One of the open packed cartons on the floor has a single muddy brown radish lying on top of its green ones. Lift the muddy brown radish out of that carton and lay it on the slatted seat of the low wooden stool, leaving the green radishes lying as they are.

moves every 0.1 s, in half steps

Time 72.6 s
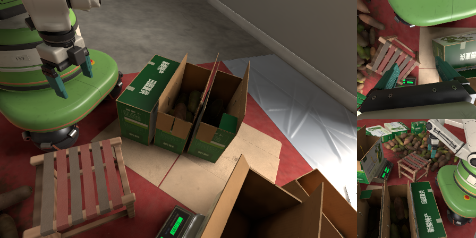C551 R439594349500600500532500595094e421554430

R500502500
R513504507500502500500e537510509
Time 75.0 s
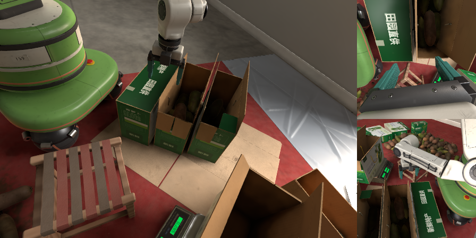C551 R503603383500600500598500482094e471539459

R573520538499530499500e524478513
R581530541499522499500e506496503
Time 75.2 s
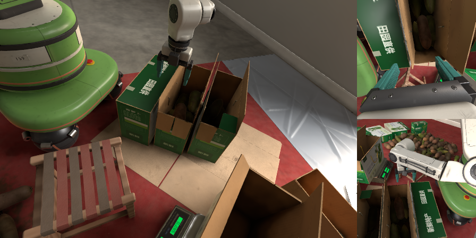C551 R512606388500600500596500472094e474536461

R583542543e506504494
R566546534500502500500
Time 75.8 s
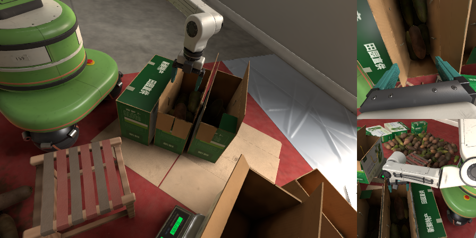C551 R524616394500600500595500470094e476538459

hold
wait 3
R500504500
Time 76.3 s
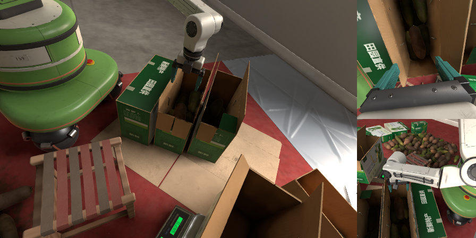C551 R524616394500600500595500470094e476538459

hold
hold
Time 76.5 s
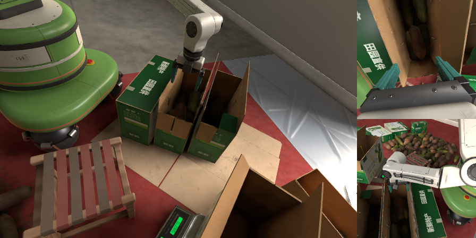C551 R524616394500600500595500470094e476538459

hold
R504524502500498500500
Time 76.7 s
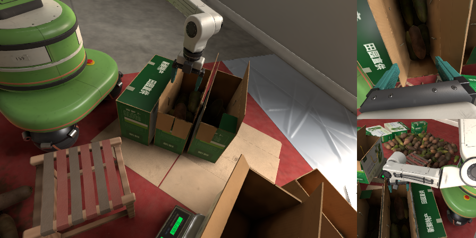C551 R524616394500600500595500470094e476538459

R508552506500494500500
R513578507500490500500
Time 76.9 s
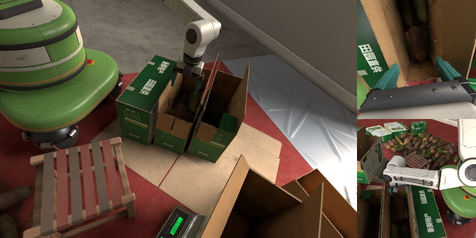C551 R525623395500600500596500473094e475540457

R515594510500486500500
R513606507500486500500
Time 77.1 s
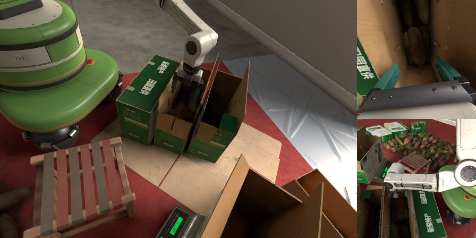C551 R527634396499600500598501478094e475543454

R508608506500490500500
R503604503
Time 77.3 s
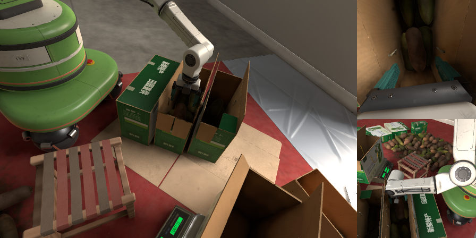C551 R528645396499600500598501481094e475548449

R501592501500498497500
R500572500
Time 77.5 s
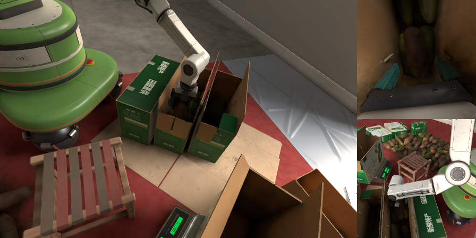C551 R528653396500600500598500481094e475551444

R500548500
R500526500
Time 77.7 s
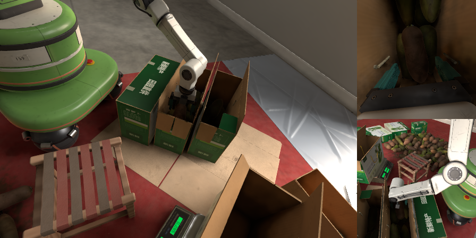C551 R528659396500600500598500481094e475553441

R501512501500500500500
hold
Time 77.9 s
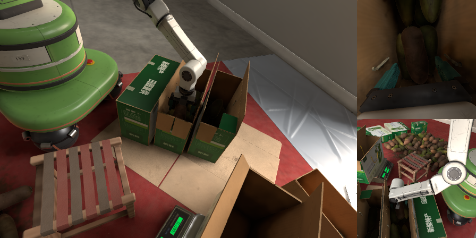C551 R528659397500600500598500481094e475553440

hold
hold
R499520499
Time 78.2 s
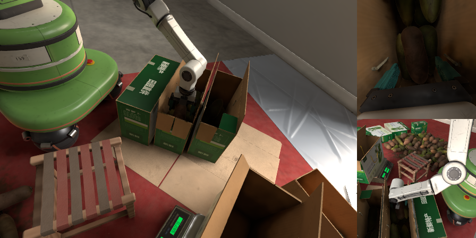C551 R528659396500600500598500481094e476553440

R499542499500498500500
R500550497
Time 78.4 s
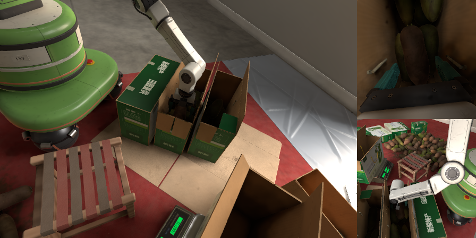C551 R527663396500600500598500482094e476555438

R501548499500500500460
R500538500500500500460
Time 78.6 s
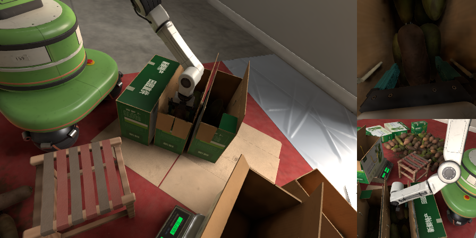C551 R528667396500600500598500482094e477557434

R500526500500500500460
R501514501501500499460
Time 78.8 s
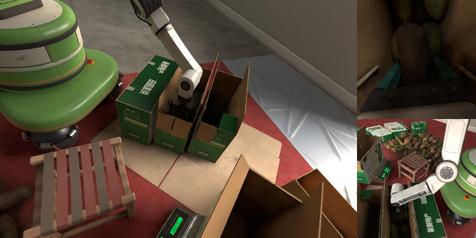C551 R528671396499600500598500482081e478557432

R500506500501500499460
R500502500500500500460
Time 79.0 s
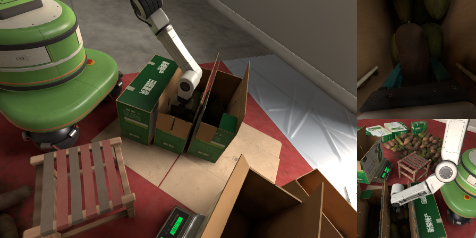C551 R528672396500600500598500482070e478558432

R500502500499500499490
R500502500499500499490
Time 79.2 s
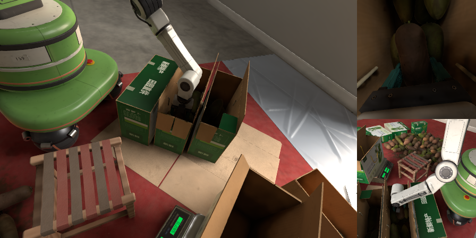C551 R528672396500600500598500482070e477558432

R500502500500500500490
hold
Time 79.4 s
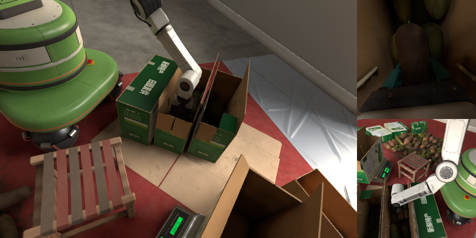C551 R528672396500600500598500482070e477558432

hold
R501484499e501490518
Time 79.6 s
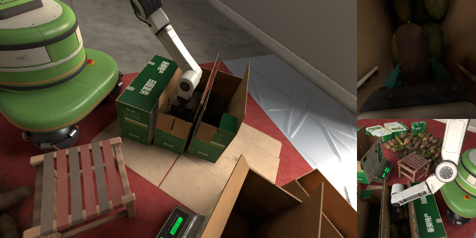C551 R528672396500600500598500482070e477558432

R501462499
R501440501
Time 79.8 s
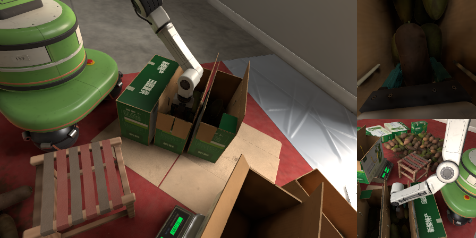C551 R528668396500600500598500482070e477556435

R500422500
R501406501
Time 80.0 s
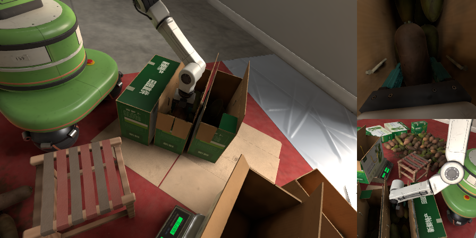C551 R528660396500600500598500482070e476554440

R500398500
R500398500
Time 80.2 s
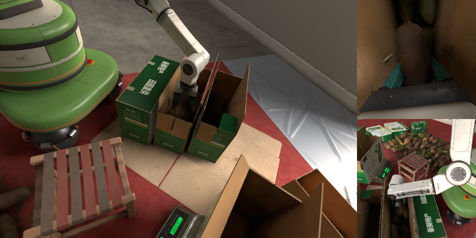C551 R528649396500600500598500482070e475550446

R500398500
R500396500e503462541
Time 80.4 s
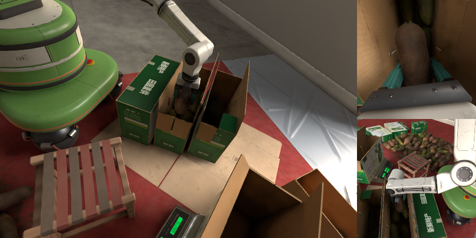C551 R528638396500600500598500482070e474547450

R501396499e506462538
R501402499
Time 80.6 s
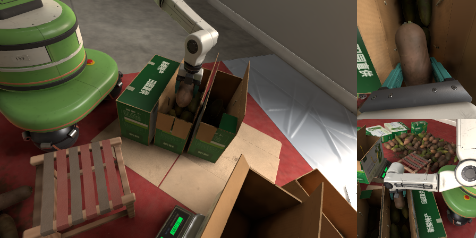C551 R527627396500600500598500482070e474542454

R501410501
R501430501
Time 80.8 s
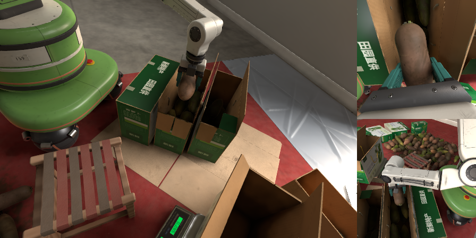C551 R528617396500600500598500482070e474540457

R500454500
R501476499
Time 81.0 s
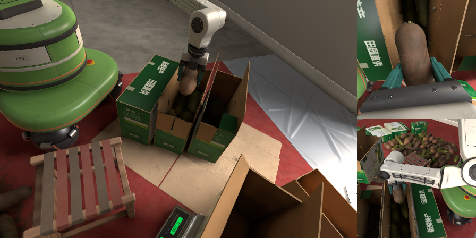C551 R528612396500600500598500482070e475538459

hold
hold
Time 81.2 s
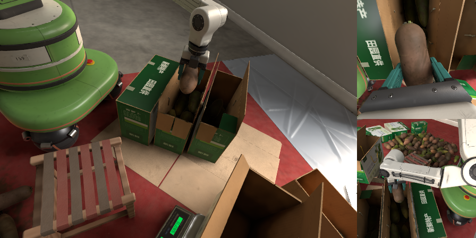C551 R528611396500600500598500482070e475538459

R500500500
R497500497
R483500483
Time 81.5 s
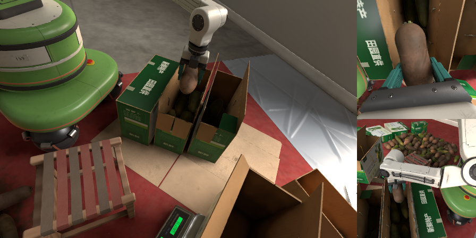C551 R528611396500600500598500482070e475538459

R468498464
R453498442
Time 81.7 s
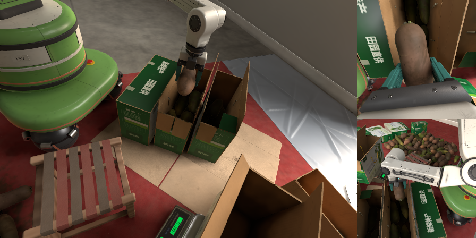C551 R525611394500600500598500482070e474539458

R439500428
R431502419
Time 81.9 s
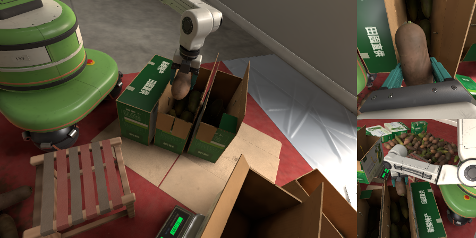C551 R518611385500600500598500482070e474542455

R430500418
R430502418501500501500e508536456
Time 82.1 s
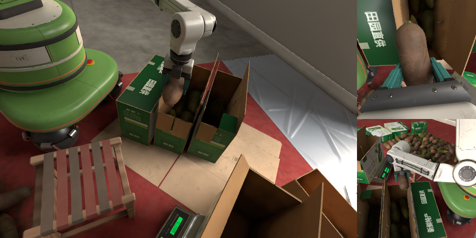C551 R510611376500600500598500482070e474546451

R430504418e510536449
R430506418e505538445
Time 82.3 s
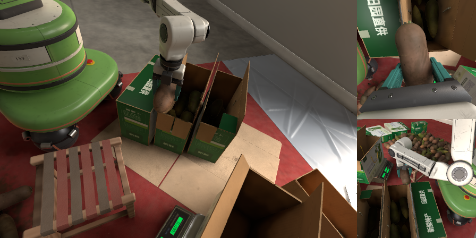C551 R503612367500600501598500482070e475550445

R430504418501500499500e501540438
R430506418e499542432
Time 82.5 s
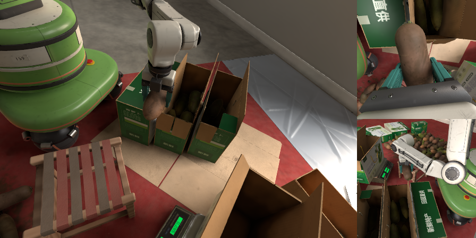C551 R495612359500600502598500482070e475554439

R430508418e494540428
R430510418501500501500e492536425
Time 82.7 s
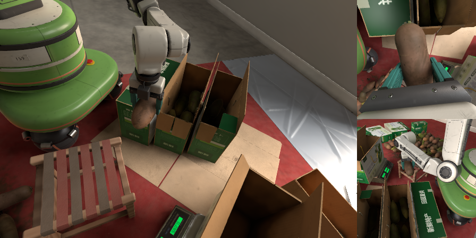C551 R488613350500600502598500482070e474559431

R430512418
R430512418501502499500
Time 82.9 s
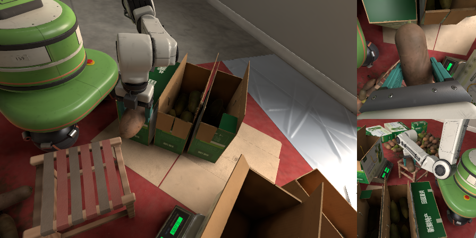C551 R480615341500600503598500483070e473562423

R431512419501502499500
R430512418
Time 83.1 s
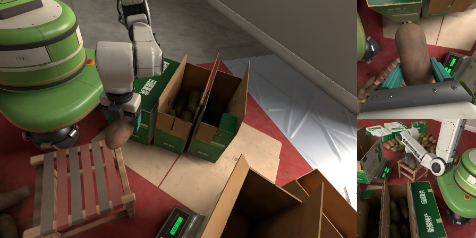C551 R475616334501600503598500482070e470566414

R431514419501500501500
R431514419
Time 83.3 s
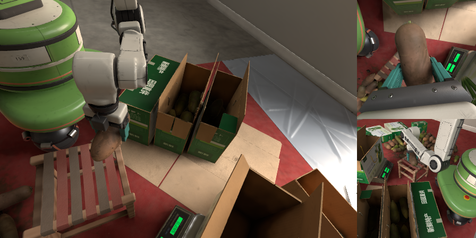C551 R465618323501600504598500482070e467568405

R431518419500500500500
R432528421
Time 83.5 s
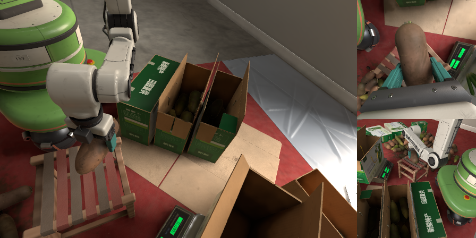C551 R458620315501600505598500482070e463569396

R435538426500500500500
R449554441
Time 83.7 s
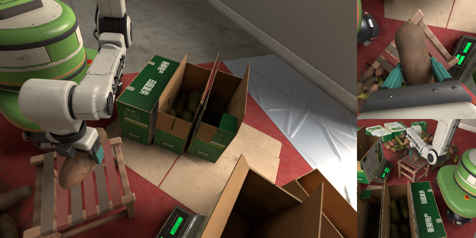C551 R451624307501600505598500482070e459569388

R466564458
R482556478
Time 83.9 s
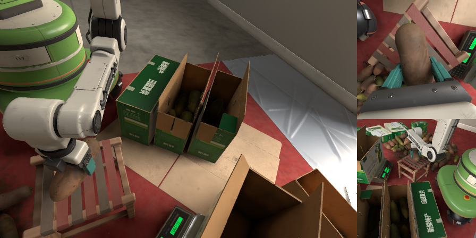C551 R447631302501600505598500482070e456569383

R494542494
R501530501
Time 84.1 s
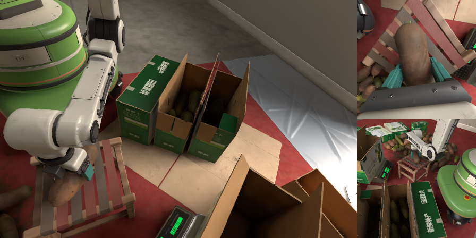C551 R446636301501600505598500482070e456569381

R501522501
R500510500
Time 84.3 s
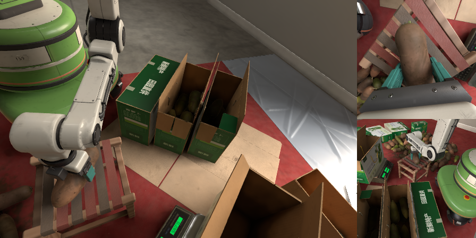C551 R446638301500600505598500482070e456569381

R500506500
hold
hold
R500500500
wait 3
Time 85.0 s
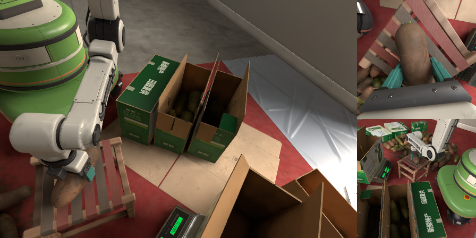C551 R446638301500600505598500482070e456569381

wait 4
R500502500500500500524
hold
hold
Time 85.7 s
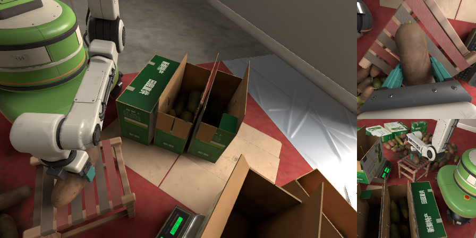C551 R446638301500600505598500482070e456569381

hold
hold
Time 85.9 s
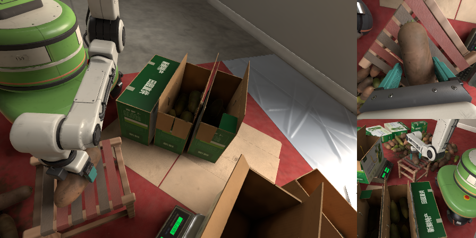C551 R446638301500600505598500482085e456569381

hold
hold
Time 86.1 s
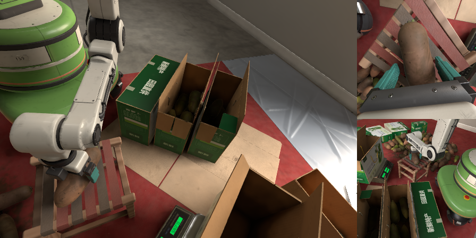C551 R446638301500600505598500482094e456569381

hold
R500498500
R500482500
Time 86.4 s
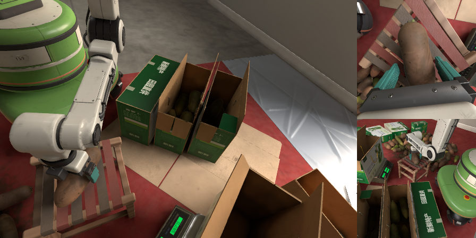C551 R446638301500600505598500482094e456569381

R500462497
R500438497
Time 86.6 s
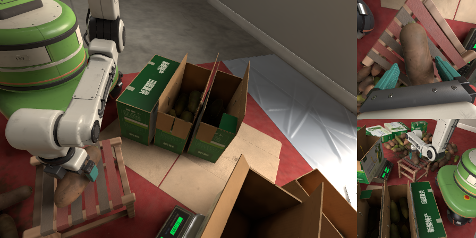C551 R446634301500600504598500482094e456569382

R500420497501500499500
R499414499
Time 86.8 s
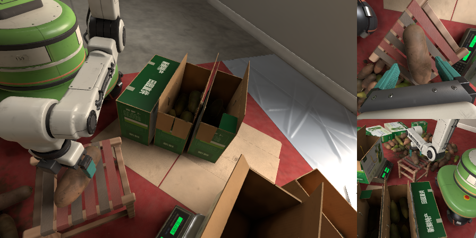C551 R446625301501600504598500482094e456569382

R499420499
R501438499
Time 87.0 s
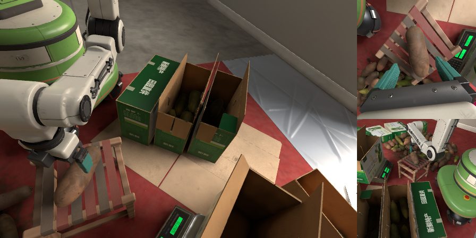C551 R446616300501600505598500482094e455569381

R501458499
R500480500
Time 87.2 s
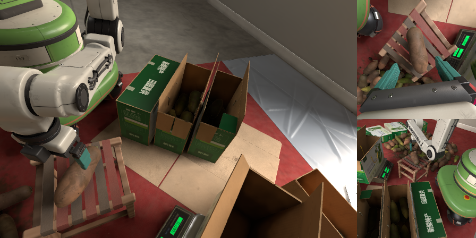C551 R446612300501600505598500482094e455569380

hold
hold
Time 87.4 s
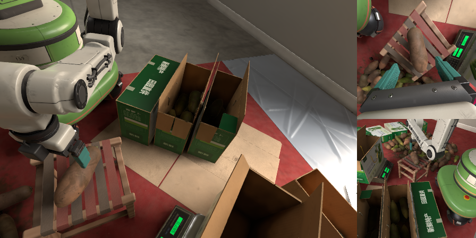C551 R446610300501600505598500482094e455569380

hold
hold
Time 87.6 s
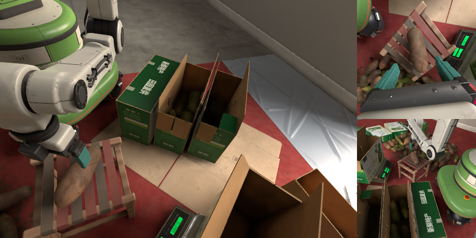C551 R446610300501600505598500482094e455569380

hold
hold
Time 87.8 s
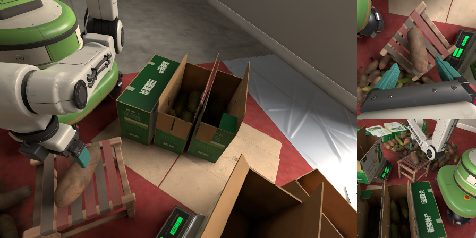C551 R446610300501600505598500482094e455569380

hold
hold
